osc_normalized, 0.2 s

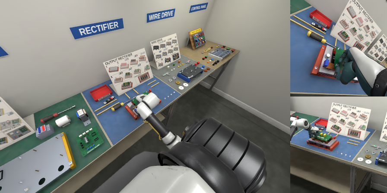R 425 -313 85, 8 -1 -100, 97 -23 9, 6, tips 17 32 106, 18 62 108, 6 43 74, -10 40 66, -21 39 59. Base. Head -39 48. Camera 51 -54 698, 52 -42 -75, -63 -77 0

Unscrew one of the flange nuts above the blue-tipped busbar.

[-0.009, 0.001, -0.010, 0.007, 0.000, -0.561, 0.88, 0.000, 0.000, 0.000, 0.000, 0.000, 0.000, 0.000, 0.000, 0.000, 0.000, 0.000, 0.000, 0.000, 0.000, 0.000, 0.000, 0.000, 0.000, 0.000, 0.000]
